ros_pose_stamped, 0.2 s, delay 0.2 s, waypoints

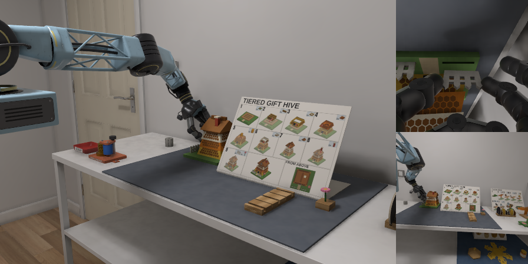R 973 103 72, 10 -52 -85, 99 2 11, 48, tips 0 -36 176, 30 56 178, 0 35 179, -30 -25 119. Camera -246 -942 443, 73 65 -22, 66 -75 -2
pose: {position: {x: 0.9734, y: 0.1028, z: 0.0723}, orientation: {x: 0.683, y: 0.675, z: -0.153, w: 0.232}}
gripper: {position: 0.0481}
thumb: {thumb_x: 0.0000, thumb_y: -0.0363, thumb_z: 0.1758}
index: {index_x: 0.0303, index_y: 0.0564, index_z: 0.1781}
middle: {middle_x: 0.0000, middle_y: 0.0351, middle_z: 0.1787}
ring: {ring_x: -0.0303, ring_y: -0.0254, ring_z: 0.1195}

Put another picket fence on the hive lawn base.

pose: {position: {x: 0.9721, y: 0.1023, z: 0.0666}, orientation: {x: 0.687, y: 0.671, z: -0.148, w: 0.234}}
gripper: {position: 0.0336}
thumb: {thumb_x: 0.0000, thumb_y: -0.0328, thumb_z: 0.1751}
index: {index_x: 0.0303, index_y: 0.0567, index_z: 0.1781}
middle: {middle_x: 0.0000, middle_y: 0.0287, middle_z: 0.1776}
ring: {ring_x: -0.0303, ring_y: -0.0254, ring_z: 0.1202}
